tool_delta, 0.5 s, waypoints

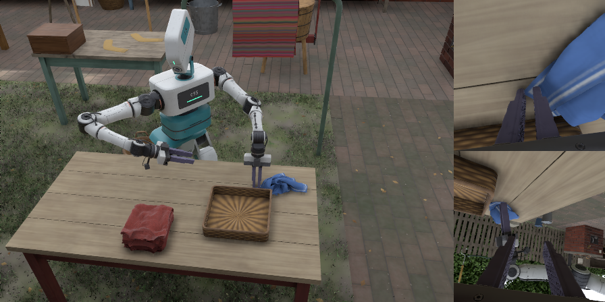R -209 1150 1474, 89 41 22, -24 0 97, 45. L 112 1310 1437, -4 96 -29, 99 -1 -14, 13. Base. Camera 2106, -2 60 80, 100 3 0

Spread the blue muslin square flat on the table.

R500499500500500500500 L502509504501500500487 B500500500
